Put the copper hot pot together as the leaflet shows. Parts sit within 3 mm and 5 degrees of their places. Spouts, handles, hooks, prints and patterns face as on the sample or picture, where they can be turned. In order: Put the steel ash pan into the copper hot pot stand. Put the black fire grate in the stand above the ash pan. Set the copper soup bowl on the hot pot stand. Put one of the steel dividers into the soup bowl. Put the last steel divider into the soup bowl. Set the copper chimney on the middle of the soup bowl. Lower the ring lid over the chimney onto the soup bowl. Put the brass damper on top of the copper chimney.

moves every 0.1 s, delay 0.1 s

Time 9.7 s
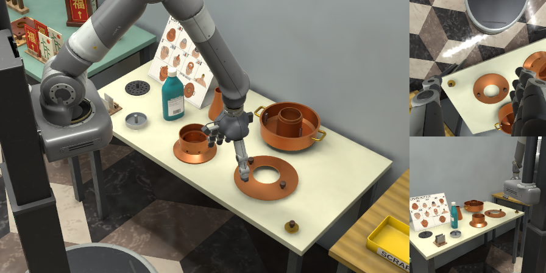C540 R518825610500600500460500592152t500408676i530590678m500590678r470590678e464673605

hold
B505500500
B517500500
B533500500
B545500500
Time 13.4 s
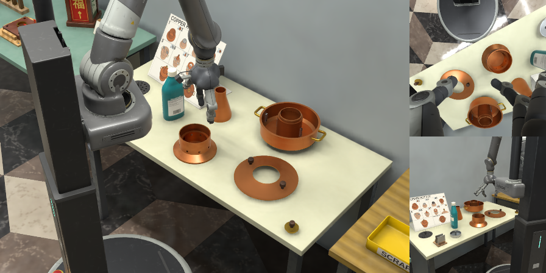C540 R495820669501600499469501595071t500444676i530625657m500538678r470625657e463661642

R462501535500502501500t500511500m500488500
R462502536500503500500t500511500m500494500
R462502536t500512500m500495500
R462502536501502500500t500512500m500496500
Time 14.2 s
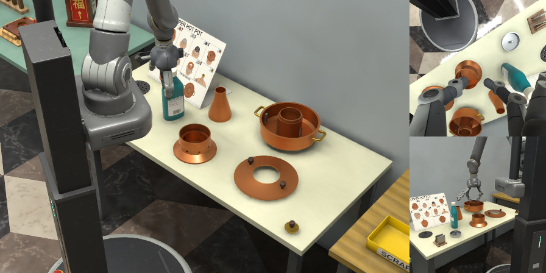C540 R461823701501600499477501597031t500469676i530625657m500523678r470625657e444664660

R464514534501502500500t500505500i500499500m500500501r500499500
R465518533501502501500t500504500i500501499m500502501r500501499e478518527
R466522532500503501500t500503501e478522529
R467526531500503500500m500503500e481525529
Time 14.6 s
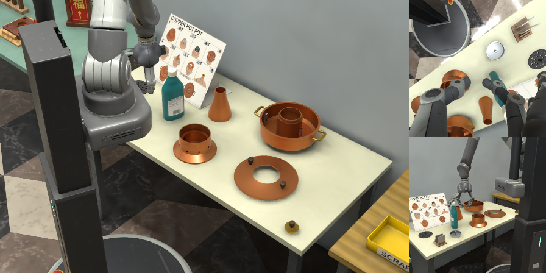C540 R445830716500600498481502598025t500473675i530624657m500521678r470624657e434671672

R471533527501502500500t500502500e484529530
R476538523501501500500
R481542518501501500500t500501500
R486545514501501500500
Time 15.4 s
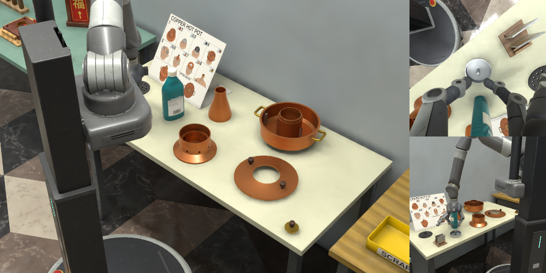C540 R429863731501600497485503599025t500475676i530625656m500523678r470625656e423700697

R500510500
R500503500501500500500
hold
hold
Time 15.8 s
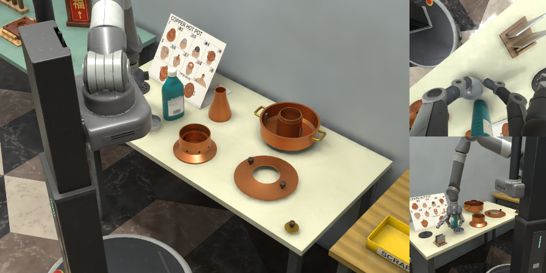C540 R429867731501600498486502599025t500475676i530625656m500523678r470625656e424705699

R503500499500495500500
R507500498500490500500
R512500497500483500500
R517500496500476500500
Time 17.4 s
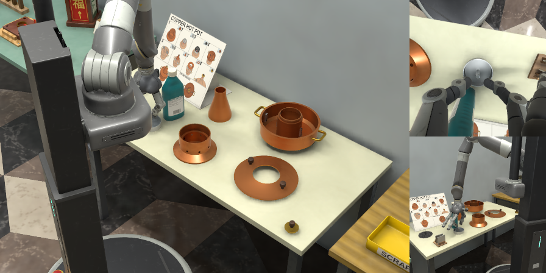C540 R444868727501600500420501560025t500475676i530625656m500523678r470625656e442704698

R499517500t500504500m500496500
R500514500500500500500t500504500m500496500
R500509500t500504500m500496500
R500504500t500504500m500496500
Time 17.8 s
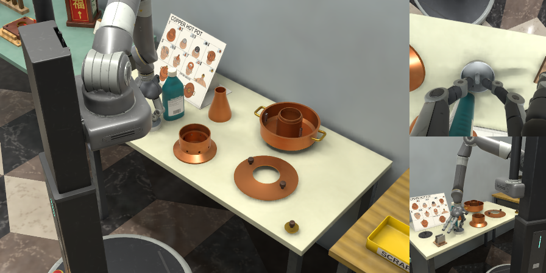C540 R444875727501600499420502560016t500479676i530625656m500518678r470625656e442710700

Rt500504500m500496500
Rt500504500m500496500
Rt500501500m500499500
Rt500505498i500497503m500492497r500497503
Rt500510496i500493506m500484493r500493506
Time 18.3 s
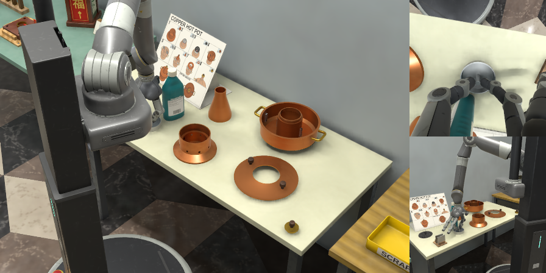C540 R444875727501600499420501560010t500482676i530625656m500516678r470625656e442711701

R500496500t500513494i500493506m500478490r500493506
R500491500i500492506m500480490r500492506
R500482500t500514494i500492506m500479490r500492506
R500472499i500492506r500492506
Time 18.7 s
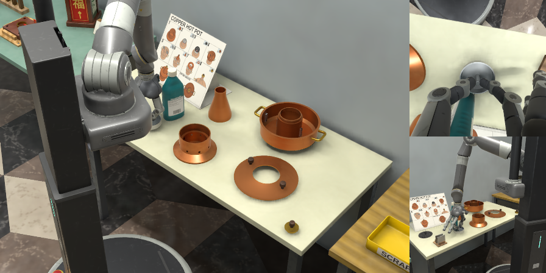C540 R444873727501600499420502560006t500484675i530617664m500514677r470617664e442710700

R500460500t500513495i500492505r500492505
R500452500i500492505r500492505
R501447500i500492505r500492505
R503446498i500492505r500492505e499459471
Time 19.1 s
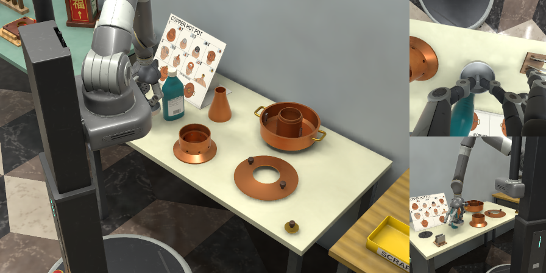C540 R444854727501600500420501560006t500484675i530607670m500514677r470607670e442695693

R509448493i500492504r500492504
R516453486
R527465477
R536478470i500496502r500496502
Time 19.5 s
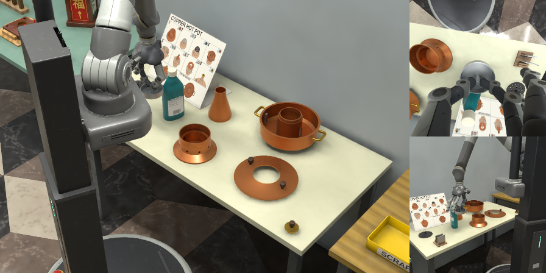C540 R449832723501600500420501560006t500484675i530598675m500514677r470598675e444678678

R540493467
R541503466
R541509466
R541512466
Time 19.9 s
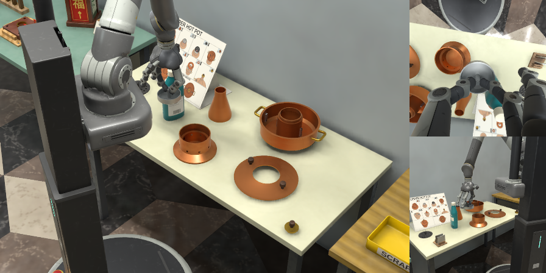C540 R467830708501600500420501560006t500484675i530595676m500514677r470595676e454672668

R539518467
R536525470
R529535476
R522541482
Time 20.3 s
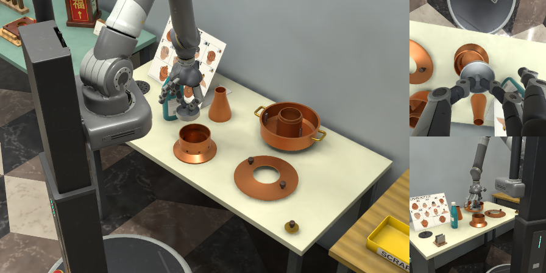C540 R483840694501600499420501560006t500484675i530595676m500514677r470595676e468676665

R512541490
R504536497
R500526500
R499516500
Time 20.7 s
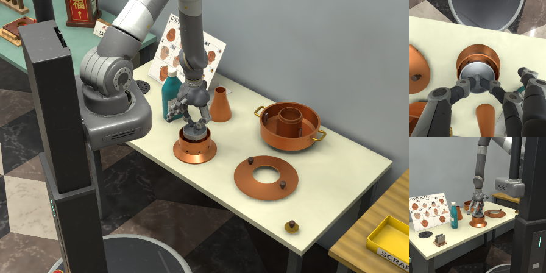C540 R488857690501600499420501560006t500484675i530595676m500514677r470595676e477690673

R500507500
hold
hold
hold
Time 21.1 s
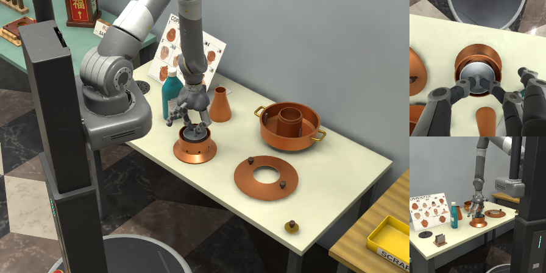C540 R488860691501600499420501560006t500484675i530595676m500514677r470595676e478694676

R499503499
R499507499
R499510500
R500510501
R500513500
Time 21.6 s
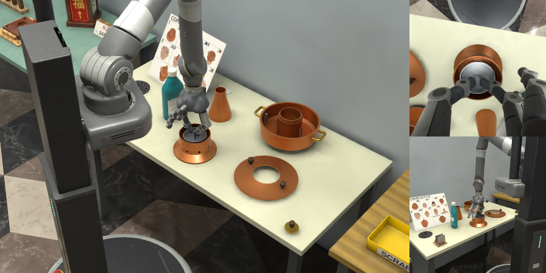C540 R488863690501600499420502560006t500484675i530595676m500514677r470595676e478696678

R500517500
R500517500
R500514500
R500510500
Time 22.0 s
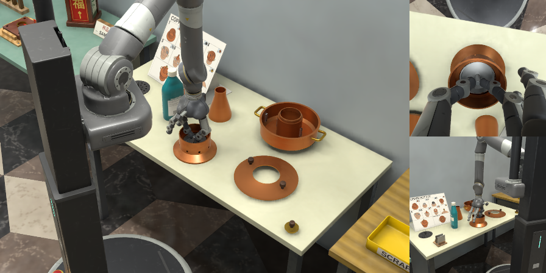C540 R488870691501600499420501560006t500484675i530595676m500514677r470595676e479703682

R500506500
R500503500
hold
hold
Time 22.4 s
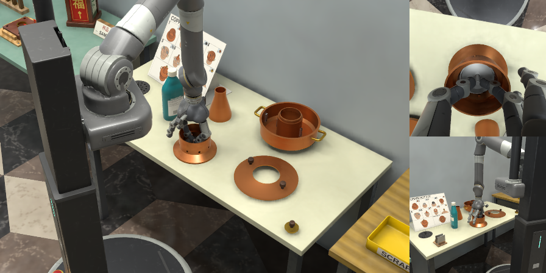C540 R488873690501600499420501560006t500484675i530595676m500514677r470595676e480706683

Rt500510496m500484493
R500499500t500503499m500495498
Rt500499500m500501500
Rt500498500m500502500
Rt500498500m500502500
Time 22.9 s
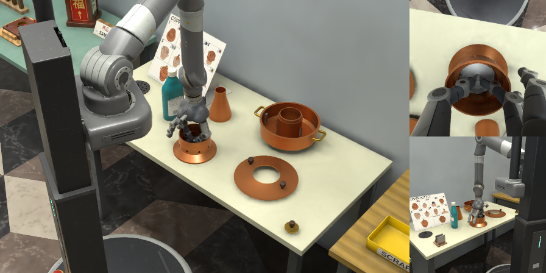C540 R488873690501600499420501560009t500482676i530595676m500515678r470595676e480706683

R500499500
R500495500t500498500
R500490500m500502500
R499481500t500499500i500510495r500510495
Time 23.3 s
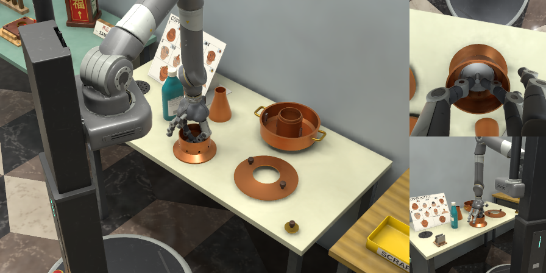C540 R488872691501600499420501560012t500481676i530595676m500516678r470595676e479705683

R499472500t500496500i500517491m500504500r500517491
R499461503t500494500i500521487m500506500r500521487
R497454505i500519487m500506500r500519487
R494451509
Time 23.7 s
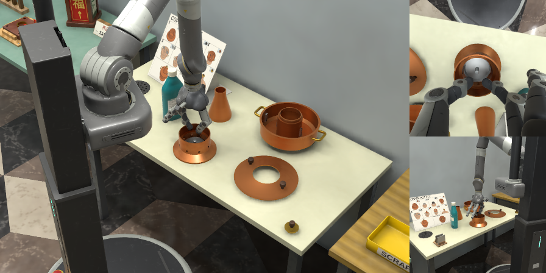C540 R487857691502600500420501560021t500477676i530612667m500521678r470612667e477694677

R492451513i500509493r500509493e481463474
R488453519500500501500e479468477
R485457524e479473481
R482462530i500502498r500502498e479480488
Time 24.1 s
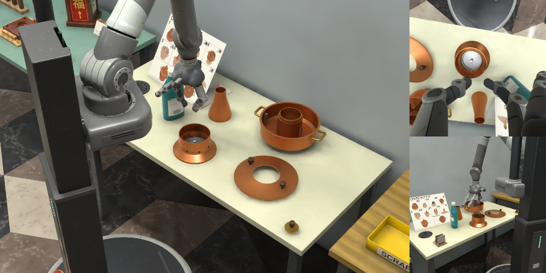C540 R483836698501600500420501560026t500474676i530623659m500523678r470623659e469677665

R479467535500500502500e480487494
R476474538e482493501
R475480541i500503497r500503497
R474485543
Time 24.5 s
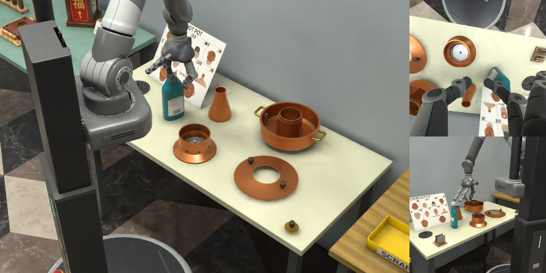C540 R473822714500600500420500560026t500474676i530622660m500524678r470622660e459670662

R473490543501500501500
R473494544i500504496r500504496
R473497544501500501500
R473500544
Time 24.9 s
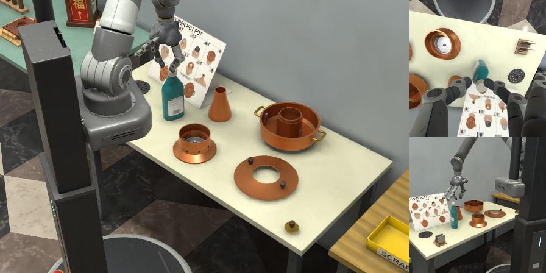C540 R461818733499600501420499560026t500474676i530622659m500524678r470622659e453672669

R473503544501500501500
R473506544
R473508544501500501500
R473511543
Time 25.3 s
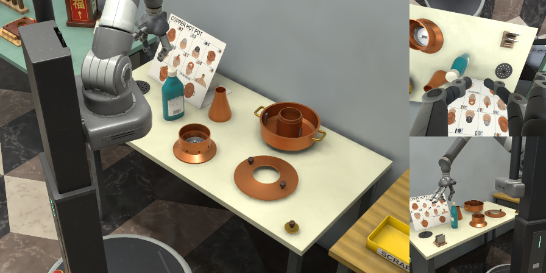C540 R449820753498600501420498560026t500474676i530622659m500524678r470622659e449681680

R474515542
R475520541502500501500
R476524539
R479529535
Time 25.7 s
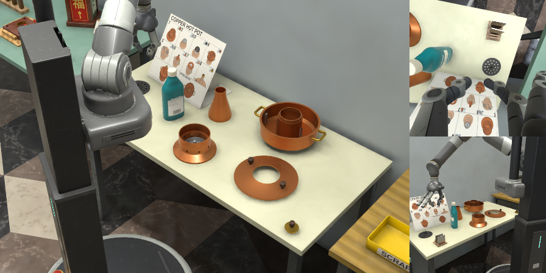C540 R437827772497600502420496560026t500474676i530622659m500524678r470622659e444694692

R481535532
R484541528502500501500
R487544523
R491547516
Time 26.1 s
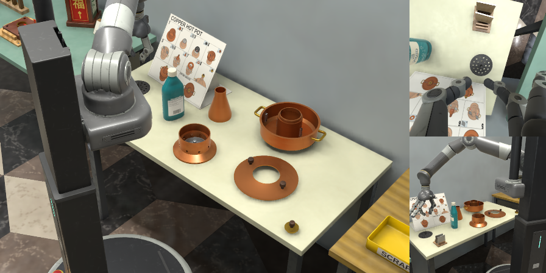C540 R429844785496600502420495560026t500474676i530622659m500524678r470622659e438714703

R493548511
R497543506
R499536503
R500525501
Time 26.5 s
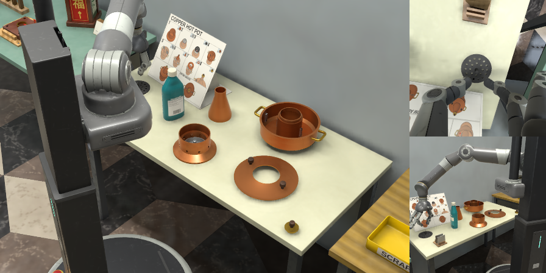C540 R426863790496600502420495560026t500474676i530622659m500524678r470622659e435735708

R500516500
R501507500
R501502500
hold
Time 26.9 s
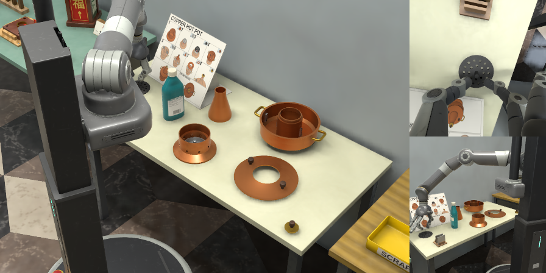C540 R426869790496600503420495560026t500474676i530622659m500524678r470622659e435742708

hold
R500506500
R500512499t500504500i500503498m500496500r500503498
R500518499500499501500
R500519500t500504500m500496500
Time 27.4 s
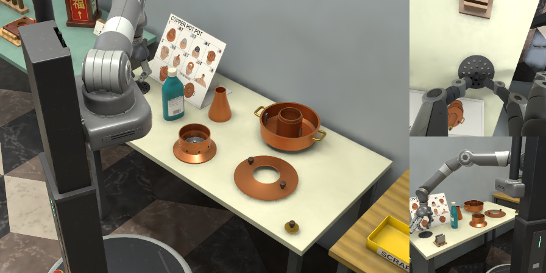C540 R426872790496600503420495560025t500475676i530623659m500523678r470623659e435744708

R500516500t500504500m500496500
R499510500t500504500m500496500
R499505499t500504500m500496500
R500501500t500504500m500495500
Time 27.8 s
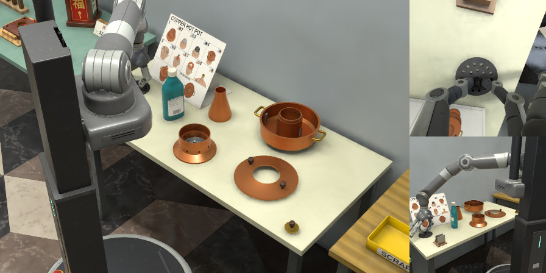C540 R426879790495600503420494559015t500480676i530624657m500518678r470624657e435751708

Rt500504500m500496500
Rt500499500m500495500
Rt500503499i500499501m500495498r500499501
Rt500508496i500494505m500488494r500494505
R500497500t500514494i500493506m500481490r500493506
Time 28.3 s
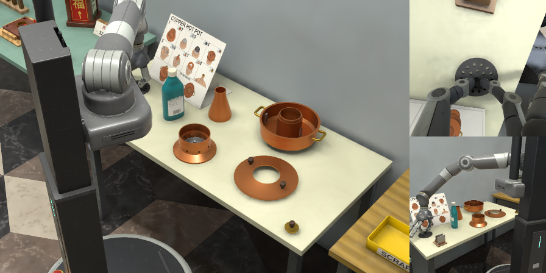C540 R426879790495600503420494559009t500482676i530624657m500514678r470624657e435751708

R500491500t500514494i500492506m500480491r500492506
R501481500t500514494i500492506r500492506
R501471499i500492506r500492506
R501459498i500492505r500492505
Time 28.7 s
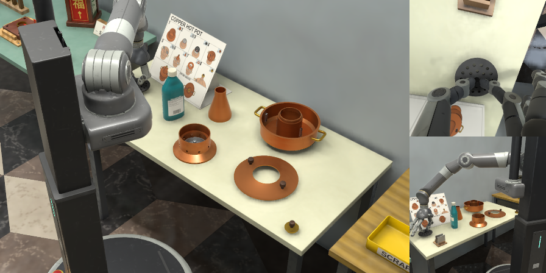C540 R426874789495600503420494559006t500483675i530615665m500513677r470615665e435747708

R502450497i500492505r500492505e500454496
R504446494500499500500i500492505r500492505
R506446490500498500500i500492505r500492505
R509447486499498500500i500492505r500492505
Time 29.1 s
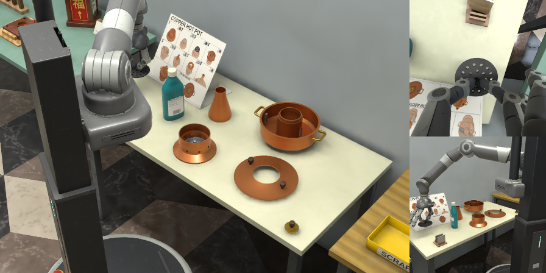C540 R427853788495600504419493558006t500483675i530605671m500513678r470605671e437727706

R512449482499498500500i500492504r500492504
R514452478499497500500
R517455473499497500500
R520460468499498500500i500497501r500497501
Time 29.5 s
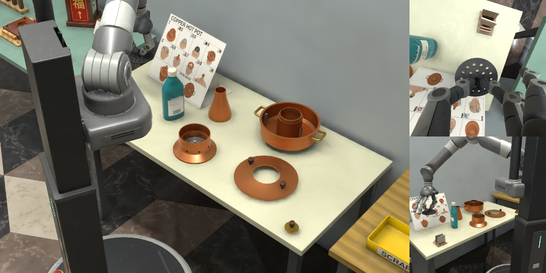C540 R433832779495600504417493555006t500483675i530597675m500513678r470597675e441706699

R522465464499497500500
R524471461499497500500
R526477459499497500500
R528483457499497500500
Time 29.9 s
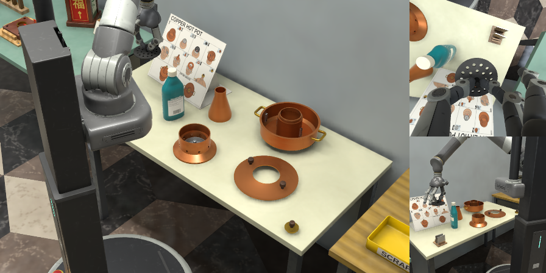C540 R442818763494600504414493551006t500483675i530594676m500513678r470594676e447687686

R529487455499498500500
R528491454499498500500
R528495454499497500500
R529499455499497500500e509485476
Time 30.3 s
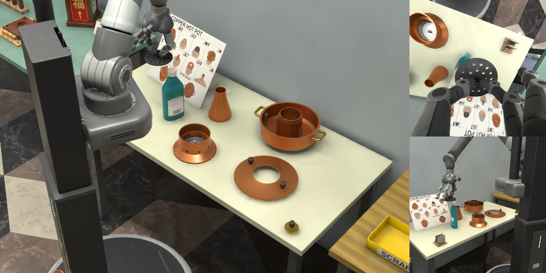C540 R455813743494600504412493548006t500483675i530594676m500513678r470594676e454675672

R529501455499497500500e509487478
R528503455499497500500e512489478
R528506455e513492479
R527511455499498500500
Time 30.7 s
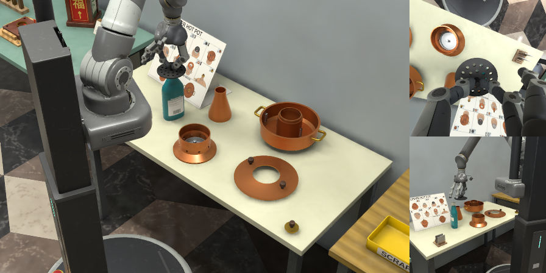C540 R468815723494600503410493544006t500483675i530594676m500513678r470594676e459669661

R526515457499497499500
R525520459500497499500
R524526462500497500500
R522533466499498500500
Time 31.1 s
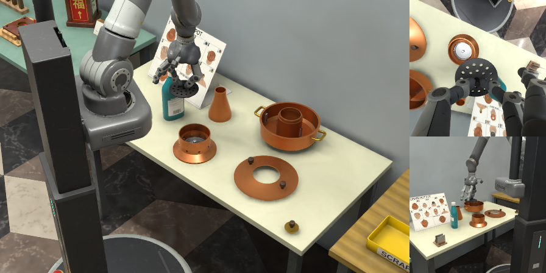C540 R479823704494600503409494540006t500483675i530594676m500513678r470594676e466668654

R518539471499498500500
R513543478
R510545484500499499500
R506541490
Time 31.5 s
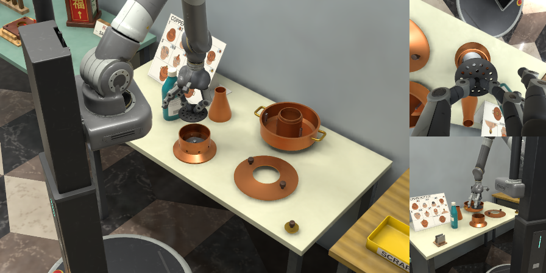C540 R487842692494600502408493537006t500483675i530594676m500513678r470594676e479678658

R502534495
R500523498
R500514500
R500506500
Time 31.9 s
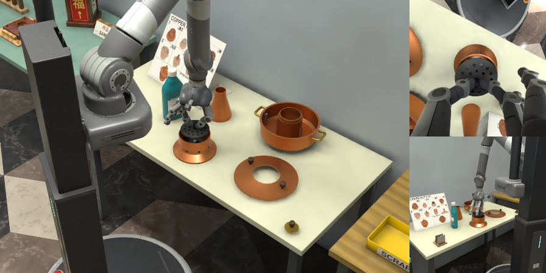C540 R488856690494600502407494537006t500483675i530594676m500513678r470594676e485690666

hold
hold
hold
hold
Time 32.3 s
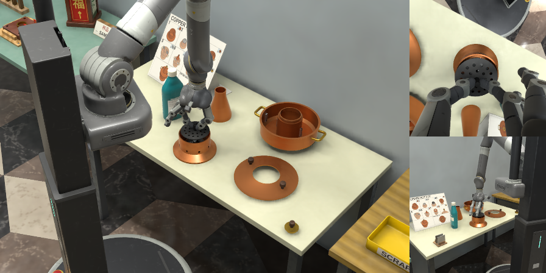C540 R488857690495600502407494537006t500483675i530594676m500513678r470594676e485692667

R500503499501500502500
R500507499502500503500
R500509499
R500511500501500500500
